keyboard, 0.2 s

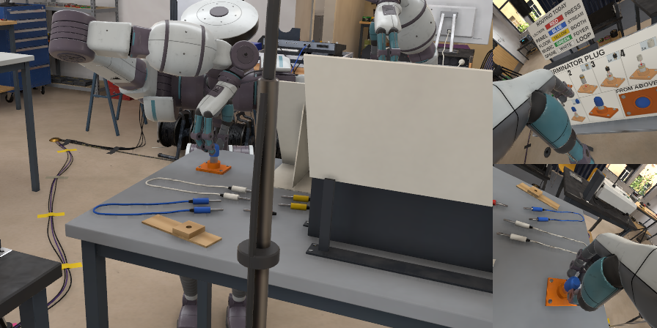R -70 445 1480, 1 100 1, -71 1 -70, 20, tips 19 38 153, 35 80 155, 9 78 154. L 368 227 1547, 0 100 -1, 0 1 100, 119, tips 22 14 152, 30 -130 154, 6 -130 154. Base. Camera 515, 1 32 95, 100 -3 0

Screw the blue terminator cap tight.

R> z5 thumb 1 -3 1 index 0 4 0 middle 0 4 0
